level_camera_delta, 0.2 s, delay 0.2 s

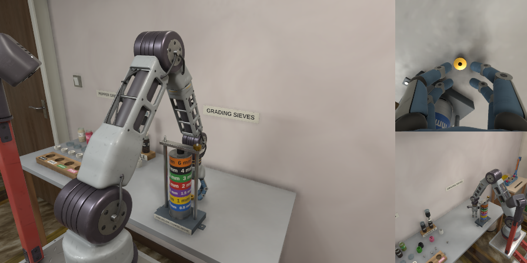R -4 566 825, -1 100 0, 98 1 18, 34, tips 18 -25 147, 18 26 147, -18 25 146, -18 -25 146. Base. Camera 599, 1 32 95, 100 -3 0

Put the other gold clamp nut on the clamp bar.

R500518499500500500499t501500500i500500499m500500500r500500500 B500500500
